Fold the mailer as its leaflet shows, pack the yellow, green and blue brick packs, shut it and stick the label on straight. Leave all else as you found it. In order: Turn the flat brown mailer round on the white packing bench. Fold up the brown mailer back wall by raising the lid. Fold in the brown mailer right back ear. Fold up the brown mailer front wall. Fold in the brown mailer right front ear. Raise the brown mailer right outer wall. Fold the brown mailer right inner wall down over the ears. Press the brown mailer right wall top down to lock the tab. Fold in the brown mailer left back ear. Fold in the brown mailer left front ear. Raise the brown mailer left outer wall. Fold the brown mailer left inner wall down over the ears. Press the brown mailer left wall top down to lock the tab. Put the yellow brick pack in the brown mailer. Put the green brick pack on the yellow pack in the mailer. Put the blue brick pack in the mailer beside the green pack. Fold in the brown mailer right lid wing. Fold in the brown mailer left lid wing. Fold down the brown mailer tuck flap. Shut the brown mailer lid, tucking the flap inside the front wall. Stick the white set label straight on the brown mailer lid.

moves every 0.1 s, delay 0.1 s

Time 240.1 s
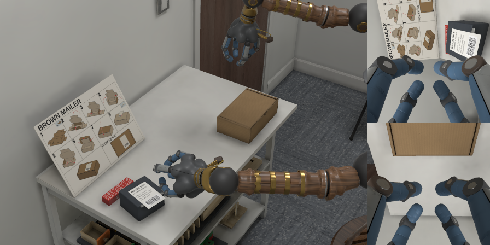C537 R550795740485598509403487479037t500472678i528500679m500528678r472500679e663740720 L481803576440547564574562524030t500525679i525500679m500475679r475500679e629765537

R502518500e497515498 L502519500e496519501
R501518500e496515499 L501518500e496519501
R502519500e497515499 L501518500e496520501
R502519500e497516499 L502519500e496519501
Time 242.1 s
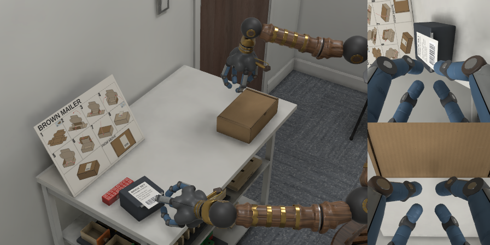C537 R550824740485598510403487479037t500472678i528500679m500528678r472500679e663772720 L481832576440547564574562524030t500525679i525500679m500475679r475500679e629796537

R504499503 L502499505500501500500
R505499504500501500500 L502499506
hold
hold
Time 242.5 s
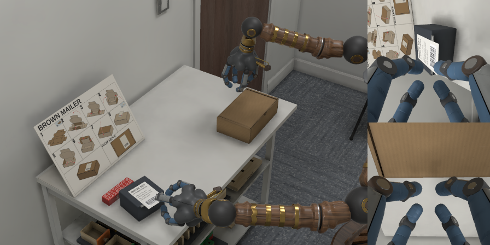C537 R550824741485598510403487480037t500472678i528500679m500528678r472500679e664772721 L482832578440547565575562524030t500525679i525500679m500475679r475500679e629796537

hold
hold
R502499500 L498510504506500506500
L494522507511500511500
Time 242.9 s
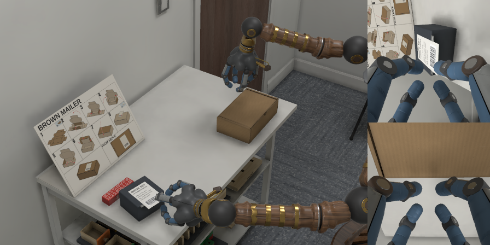C537 R551824741485598510403487480037t500472678i528500679m500528678r472500679e664772721 L481834578439543566573564525030t500525679i525500679m500475679r475500679e628798539

L492529509513500512500
L491526509512499511500
L490517512508499507500
L490507513504499503500
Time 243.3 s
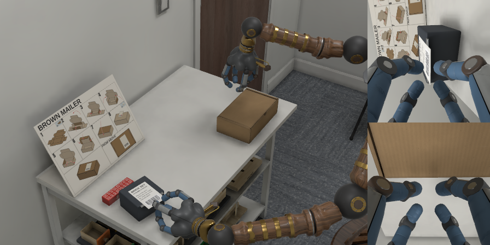C537 R550824741485598510403487480037t500472678i528500679m500528678r472500679e664772721 L476844583434522572563569536030t500525679i525500679m500475679r475500679e623806552

L490501513
L491500512
L495499507
hold
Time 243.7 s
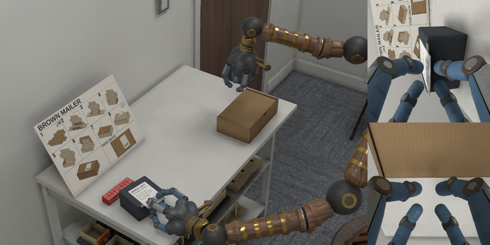C537 R551824741485598510403487480037t500472678i528500679m500528678r472500679e664772721 L472845587434521572562569537030t500525679i525500679m500475679r475500679e619805554

hold
Lt500498500i498500500m500502500r503500500
Lt500495500i496500500m500505500r505500500
Li496500500r506500500
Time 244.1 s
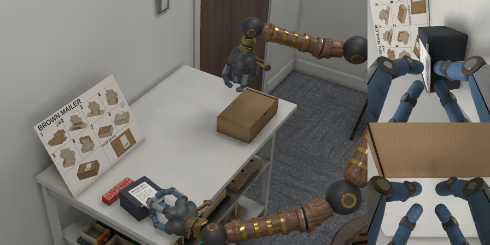C537 R551824741485598510403487480037t500472678i528500679m500528678r472500679e664772721 L472845587433521572562569537026t500523679i523500679m500477679r477500679e619805554

Lt500495500i495500500m500505500r506500500
Lt500495500i495500500m500505500r506500499
Lt500495500i495500500m500505500r506500499
Lt500495500i495500500m500505500r506500500
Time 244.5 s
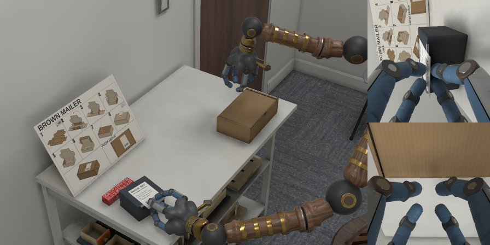C537 R550824741485598510403487480037t500472678i528500679m500528678r472500679e664772721 L472845587433521572562569537014t500516679i518500679m500483679r484500679e619805554

Lt500495500i495500500m500505500r505500500
Lt500495500i495500500m500505500r505500500
Lt500495500i494500500m500506500r506500500
Lt500494499i499500499m500501499r507500499
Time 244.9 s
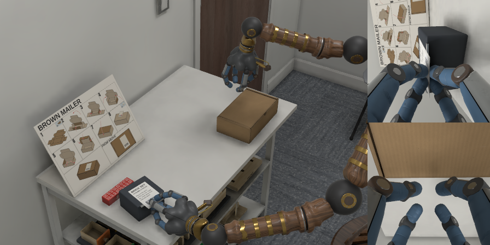C537 R551824741485598510403487480037t500472678i528500679m500528678r472500679e664772721 L472845587433521572562569537006t500512680i514500680m500486680r488500680e619805554

Lt500497498i496500497m500505497r505500497
Lt500493495i491500494m499510494r509500493
Lt500491494i486501493m499514492r513501491
Lt500492495i489501494m499511494r511501493
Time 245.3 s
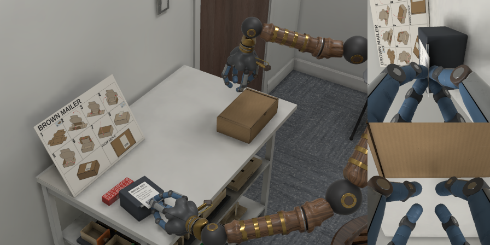C537 R550824741485598510403487480037t500472678i528500679m500528678r472500679e664772721 L472845587434521572562569537004t500511679i512500679m501488679r489499679e619805554

Lt500493496i490501495
hold
hold
hold
hold
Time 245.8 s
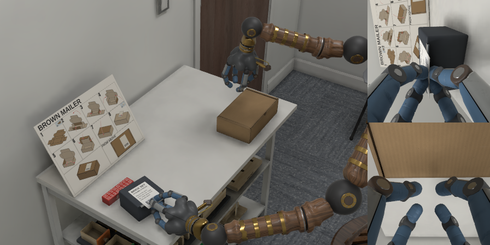C537 R551824741485598510403487480037t500472678i528500679m500528678r472500679e664772721 L472845587433521572562569537003t500511679i512500679m500488679r489500679e619805554

hold
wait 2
R501499499 L501495500
L502490500
L502484499i491500495
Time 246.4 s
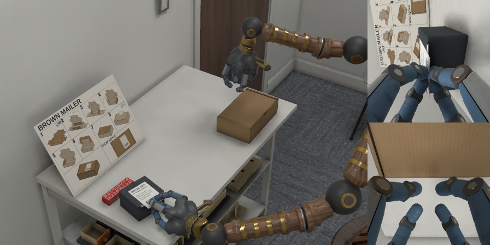C537 R550824741485598510403488480037t500472678i528500679m500528678r472500679e663772721 L472844587433521572562569538003t500511679i512500679m500488679r489500679e620805554

L504479498t500492496i490500495r512500494
L509472502t500493496i491500495r511500494
L514469509
L523479524500499501500
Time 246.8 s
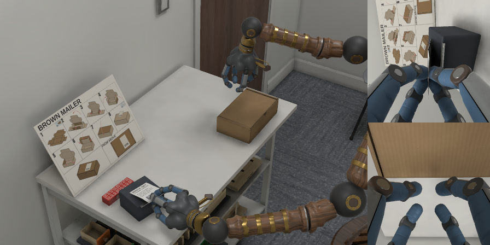C537 R550824741485598510403488480037t500472678i528500679m500528678r472500679e663772721 L474835588433521571562569538003t500511679i512500679m500488679r489499679e626806550

L531492537r512501493
L534497544501498500500t500492495i489500494m500512493r514501492
L535497545501498500500t500491495i488500493m500513493r515501491
L535498545500499501500i490500495m500512494r514501492e533524527
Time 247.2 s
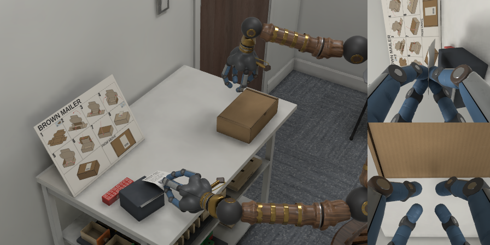C537 R550824741485598510403488480037t500472678i528500679m500528678r472500679e663772721 L486831604431521569561569540003t500511679i512500679m500488679r490500679e642816557

L534499544500499501500t500493496i491500495m500510495r513501493
L533499543500499500500t500492496i490500495m499511494r514501492
L533499541500499499500t500490494i488500493m499513492r516501490
L531499540500499500500e526510518
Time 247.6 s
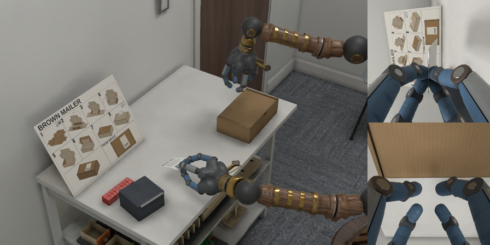C537 R550824741485598510403488480037t500472678i528500679m500528678r472500679e663772721 L500830623429521567559570541003t500511679i512500679m500488679r490500679e656826572

L530499539500499500500e522501496
L532500539500499499500t500492495i490500494m500511494r514501491e521499492
L534499541500499500500t500493496i492500495m500509495r513501492e522501500
L535499544500499500500i492500496e521502505
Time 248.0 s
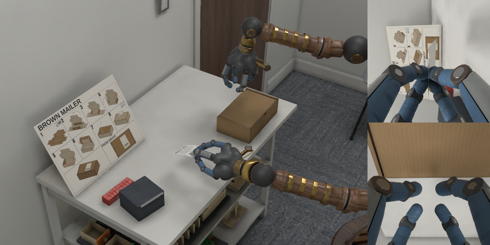C537 R550824741485598510403488480037t500472678i528500679m500528678r472500679e663772721 L513830640427521565558569543002t500511679i512500678m500489679r490500679e667826571

L535499545500499500500m499508496
L535499546500499500500
L535498545500499500500i492499496
L534498545500498500500
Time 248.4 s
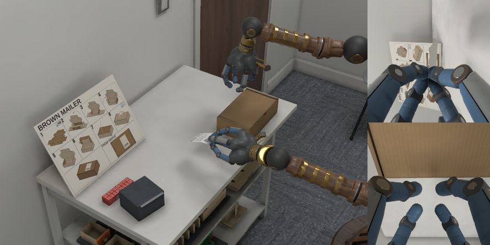C537 R550824741485598510403488480037t500472678i528500679m500528678r472500679e663772721 L527830660425521562556570545003t500511679i512500679m500488679r490500679e677828576

L534499545500498499500
L535499545e515503517
L535499544500499500500e514502516
L535498544500498500500e515503520
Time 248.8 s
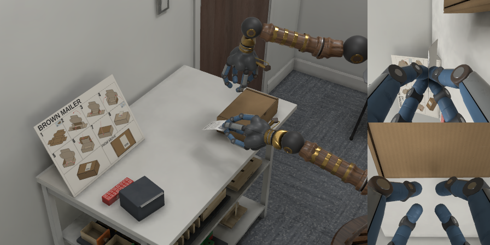C537 R550824741485598510403488480037t500472678i528500679m500528678r472500679e663772721 L541830680423521560555569547003t500511679i512500679m500488679r490500679e685829584

L535498544500498500500i493500496e515503524
L535498545500498500500
L535498545
L535498545500499500500e506501519
